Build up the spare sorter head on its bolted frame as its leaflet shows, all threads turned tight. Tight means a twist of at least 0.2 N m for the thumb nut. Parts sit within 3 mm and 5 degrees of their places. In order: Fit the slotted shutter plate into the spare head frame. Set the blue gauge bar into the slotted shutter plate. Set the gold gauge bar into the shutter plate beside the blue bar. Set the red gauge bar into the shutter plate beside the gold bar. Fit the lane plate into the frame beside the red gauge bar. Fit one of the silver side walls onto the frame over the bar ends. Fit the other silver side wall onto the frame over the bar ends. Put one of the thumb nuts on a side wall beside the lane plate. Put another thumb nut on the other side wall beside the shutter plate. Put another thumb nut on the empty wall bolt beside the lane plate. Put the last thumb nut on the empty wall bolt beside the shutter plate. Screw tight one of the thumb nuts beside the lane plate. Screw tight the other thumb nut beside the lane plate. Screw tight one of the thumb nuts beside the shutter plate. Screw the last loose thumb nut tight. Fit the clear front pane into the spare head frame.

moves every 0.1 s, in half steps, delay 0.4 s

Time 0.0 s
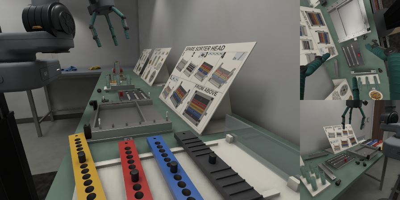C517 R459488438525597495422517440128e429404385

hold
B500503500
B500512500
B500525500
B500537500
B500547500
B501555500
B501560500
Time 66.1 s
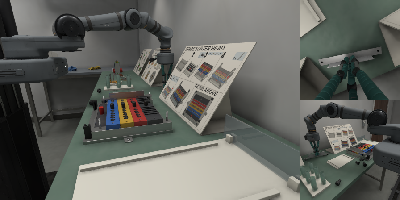C517 R522550497500600500456500590009e476460463

R499408498
R492396492500498500500
R479406468500490500500
R463426441500480502500
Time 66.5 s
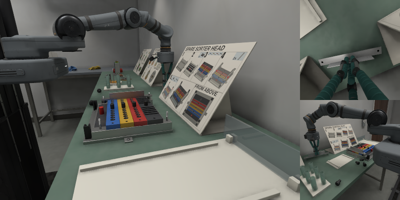C517 R522546497500600500456500590008e476459463

R450456418500472502500
R440482407500468502500
R439498405499466504500
R444498402497464503500
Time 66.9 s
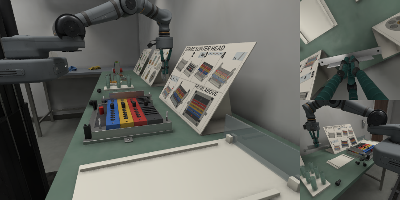C517 R520528494501600500453500588008e472445459

R451498399497462503500e470462421
R458498395499460504500e472468419
R465498391500458502500
R471498392500458502500
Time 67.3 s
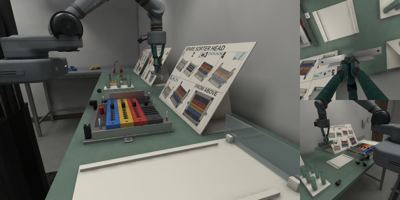C517 R507523472501600501431500573008e464426442

R471500392498458501500
R471500390498458501500
R471498392498458501500
R473498392497458503500
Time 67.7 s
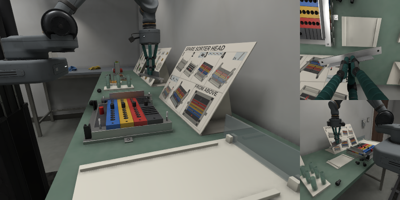C517 R498522449501600501412500548008e456417425

R473498392498458501500
R473498391500458502500
R471498390500456502500
R473498391498456501500
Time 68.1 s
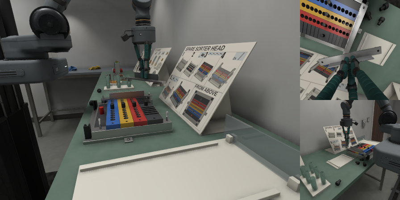C517 R492523426500600500402500517008e450412409

R478498390498456501500
R484498389498456501500
R495498387498454500500
R507500388498452500500
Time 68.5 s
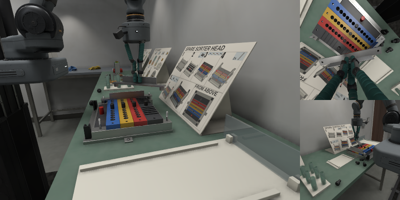C517 R486522405500600501401500489008e444410394

R516506391500452500500
R518518399498456501500
R513534437498472500500
R505544479
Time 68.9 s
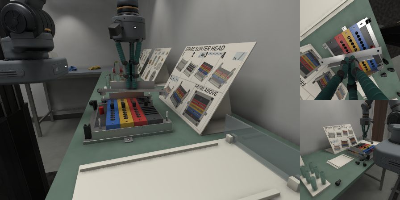C517 R483522378499600500412499452008e439410381

R502530499
R499508504498498500500
R500498502
hold
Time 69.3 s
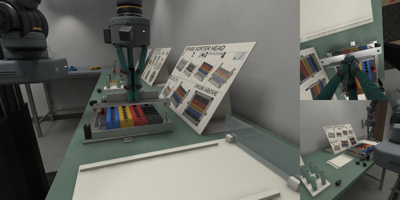C517 R486528360499600501427499431008e443414369

hold
R499500504
R497504505500502498500
R497506503
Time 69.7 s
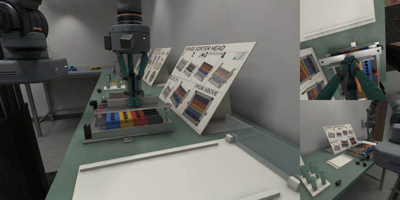C517 R486531360499600500428499431008e445416369

R498506501
R500506500
R500508500
R500508500
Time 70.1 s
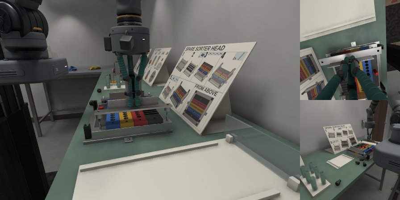C517 R486532361499600500428499431008e445416369

R500508502
R500508502
R500508500
R500508500
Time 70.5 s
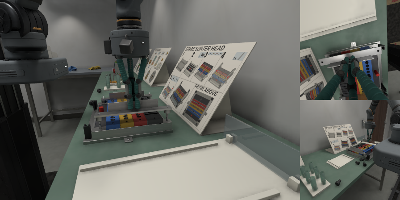C517 R486534361500600500427500431008e446417369

R500508500
R500508500
R500510500
R500510500
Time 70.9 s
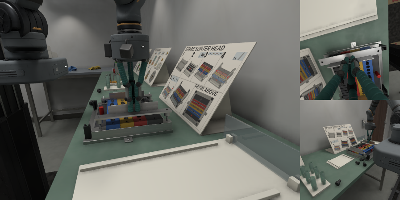C517 R486536361500600500427500431008e448418369

R500508500
R500508500
R500508500
hold
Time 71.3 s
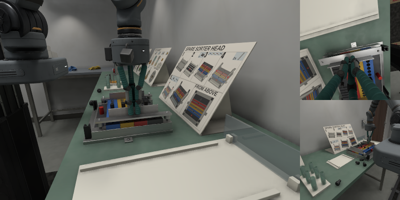C517 R486539361500600500427500431008e449419368

hold
R500502500500500500512
hold
hold
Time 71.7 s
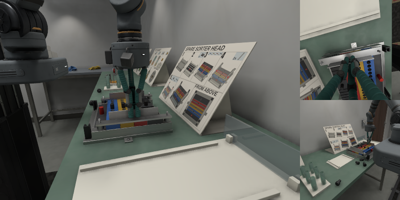C517 R486540361500600500427500431008e450420368

hold
R498500501
hold
hold
hold
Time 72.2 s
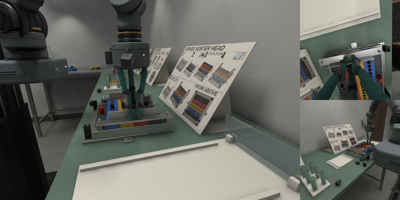C517 R486541361500600500427500431020e451420368

R496474501500502500513
R488450505500508500500
R461448517500528500500
R430462532500550500500
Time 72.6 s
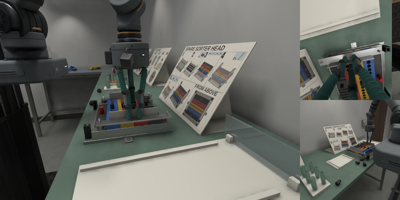C517 R485541361500600500427500431020e450420368

R417472544500564500500
R420478550502572500500
R434488558501578502500e449478525
R447496565501580502500e460488519
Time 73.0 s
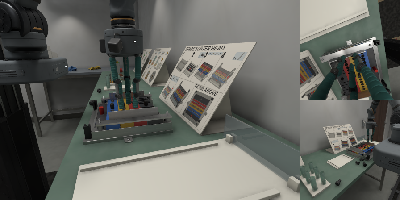C517 R480532364500600500418500443033e443414370

R457500568501580502500e467494517
R461500569504580501500e471498516
R461500569504582501500e472500514
R461500569502582500500e470506513
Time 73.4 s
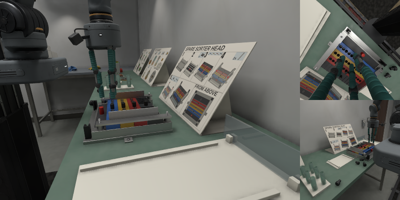C517 R464528375500600499400500495033e429407376

R461500569504580501500e474506514
R460500571504580501500e472510520
R462502571504580501500
R462504571504580501500
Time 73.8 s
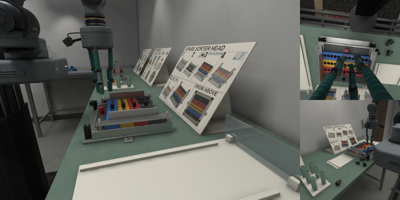C517 R455527390500600499415501553033e422406380

R474518574504582501500
R489534578504580501500
R507548580502578500500
R519554575502572500500
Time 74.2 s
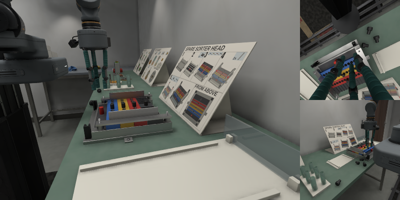C517 R447528403500600499453501589033e416407385

R517554556502552500500
R511546531504528501500
R505526512502512499500
hold
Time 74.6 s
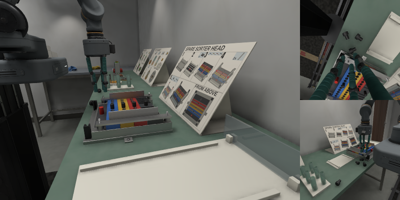C517 R445536421500600499519501598033e421411396

hold
hold
R500518502502500500496
R498536501
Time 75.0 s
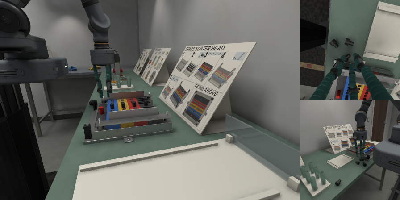C517 R447543426500600499538501592033e428418405

R498538501
R500534502
R500530500
R500524500
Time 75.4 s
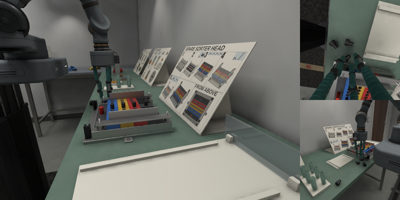C517 R447545427500600500538500592033e428419406

R500514500
R500504500500500500487
R500498500
hold
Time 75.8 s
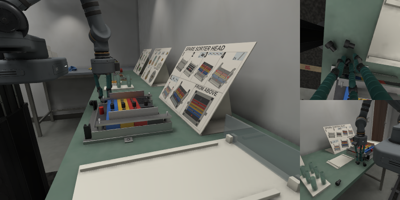C517 R447553427500600500538500593029e431424410

R500498500
hold
hold
hold
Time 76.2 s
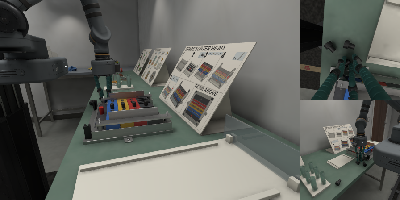C517 R447554427500600500538500593021e432426410

R500500500500500500506
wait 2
R512480511
R529464526500498500500
R552474548500496500500
R570492567500496500500
R578500575500496500500
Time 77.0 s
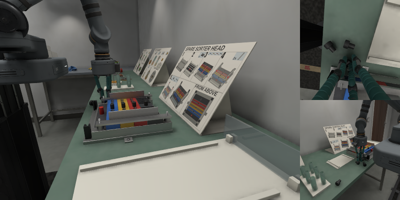C517 R447554427500600500538500593020e432425410

R578500575500496498500
R578500575500496498500e545534542
R579500573500496498500e545540542
R579500573
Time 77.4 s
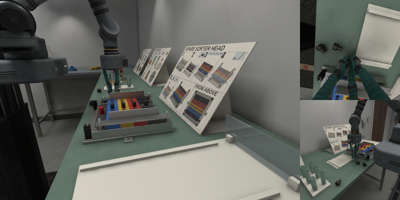C517 R457549436499600500536500593020e437425413

R578500575501496496500
R578502575
R578502575500496498500
R576506570500496498500
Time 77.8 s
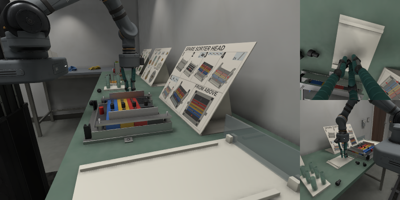C517 R474549452498600500533501594020e448432423

R567510562
R543520542503498497500
R520526519
R507518504
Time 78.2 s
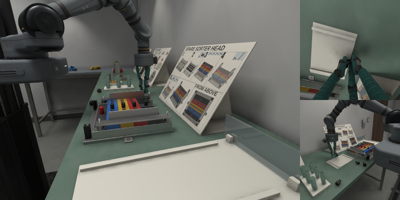C517 R491549469499600500531501595020e460441434

R500506498
hold
hold
R500500500500500500510
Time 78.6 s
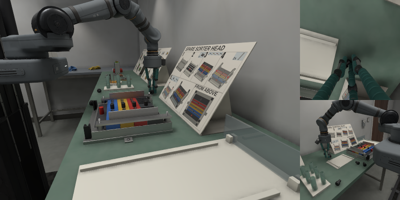C517 R501553478499600500529501596020e467449442

hold
hold
hold
hold
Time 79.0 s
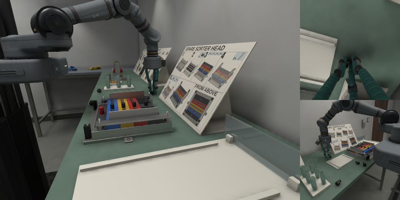C517 R502554478500600501529499596020e466449442

hold
R500474500502506500527
R499450498506516499500
R498456491516538500500
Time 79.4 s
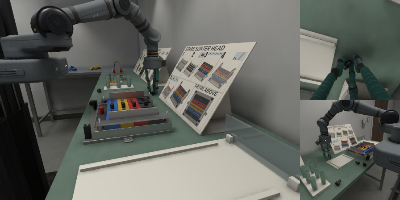C517 R502554478500600501529499596030e467449442

R496478484525560500500
R496490483530570503500
R496492484534572506500e471488425
R496492484535572509500
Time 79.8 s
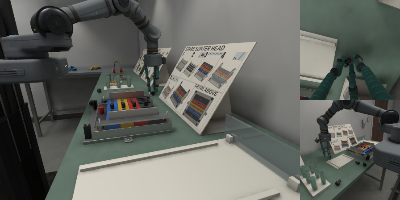C517 R502549478500600503534497594036e465445440

R494492484536570513500
R496492484537568517500
R498492483538566522500
R496492483539564526500
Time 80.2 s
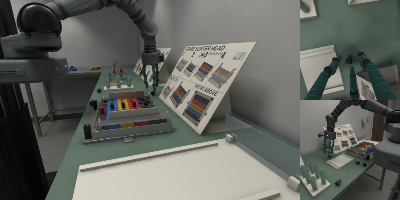C517 R501545475505597522575481564057e460441426

R496492483540562528500
R494492482542560531500
R494492484541558533500
R495492486542554537500
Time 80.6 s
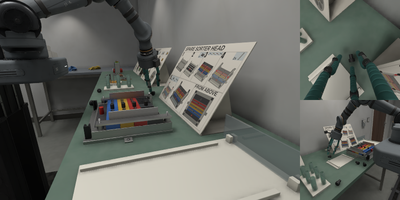C517 R500544472512589543598481511057e454440412

R497494489542548537500e498522467
R501504494532536528500e511514482
R503512503520524517500
R501512504510510509500
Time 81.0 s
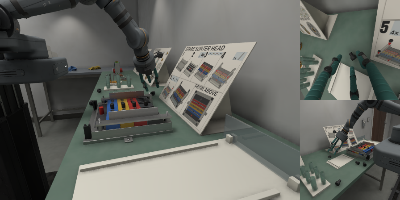C517 R498542468518577561593507464057e447445401

R500504502503502503500
hold
hold
R504514509498500500482
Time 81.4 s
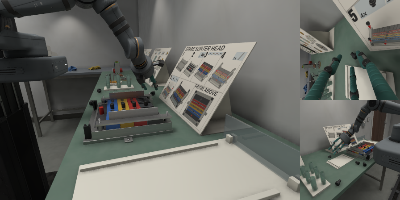C517 R498542467522565573575537445057e447450397

R508528516e522518518
R508532518
R508528516
R503524513500500500500
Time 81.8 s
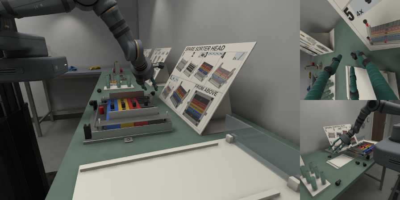C517 R498543467522564574574539444057e448451397

R503518513
R502512509
hold
hold
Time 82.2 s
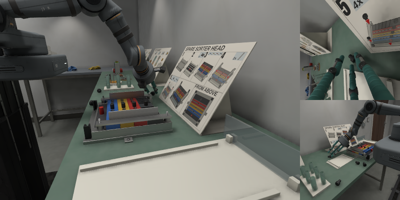C517 R500549470522565573574538444039e451455400

R500500500500500500486
hold
hold
hold
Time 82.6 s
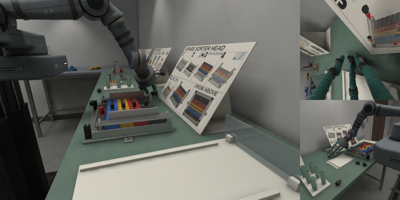C517 R500552472522564573574538444039e452458401

hold
hold
R499472494495498495500
R499448485486494488500
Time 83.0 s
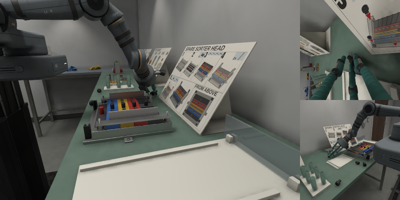C517 R500552472522564573574538444029e452458401

R494452466466484477500
R490470450449476465500
R490480442438470458500
R489482437434468459500
